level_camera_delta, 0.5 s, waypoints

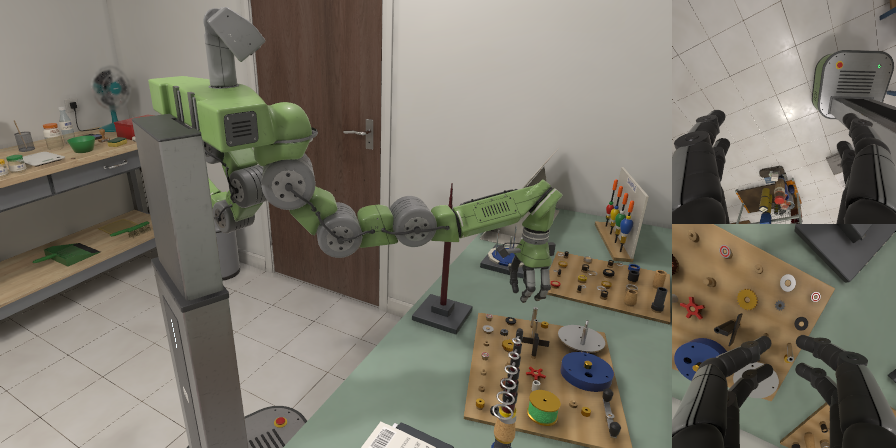R 467 690 1077, 0 100 0, -12 0 99, 27, tips 18 -21 146, 18 22 147, -18 21 147, -18 -21 146. L -511 720 1556, 0 100 0, 53 0 -85, 126, tips 18 74 147, 18 -74 147, -18 -74 147, -18 74 147. Base. Camera 820, -1 41 91, 100 3 0

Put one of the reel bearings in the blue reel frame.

R501501498500500500501t500500500i500500500m500500500r500500500 L501498498500500500500 B412412612
